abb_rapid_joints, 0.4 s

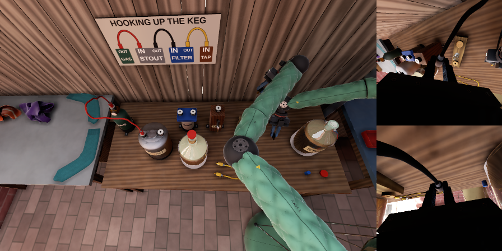R joints 74 40 -113 85 -56 64 64, 683 -185 70, -49 42 -76, -61 -79 -4, 18. L joints 77 4 -85 74 -129 105 8, 883 -135 341, 29 38 -88, -78 -43 -45, 18. Torso joints 808. Base. Camera 520 458 1125, 42 -17 -89, -47 -88 -5
T_ROB_R: MoveAbsJ [73.8,40.0,-112.8,84.6,-56.0,63.6,63.8], vmax, fine, tool0;
T_ROB_R: g_MoveTo 18.3;
T_ROB_L: MoveAbsJ [77.1,4.2,-84.9,74.1,-128.8,104.8,7.7], vmax, fine, tool0;
T_ROB_L: g_MoveTo 18.2;
Set_torso [808.2];
Set_base [0.0,0.0,0.0];

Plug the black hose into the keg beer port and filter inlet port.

T_ROB_R: MoveAbsJ [77.6,39.2,-111.5,89.9,-60.4,59.3,66.2], vmax, fine, tool0;
T_ROB_R: g_MoveTo 0.1;
T_ROB_L: MoveAbsJ [75.7,18.4,-80.9,92.0,-136.8,99.8,26.6], vmax, fine, tool0;
T_ROB_L: g_MoveTo 0.0;
Set_base [0.0,-0.1,0.0];
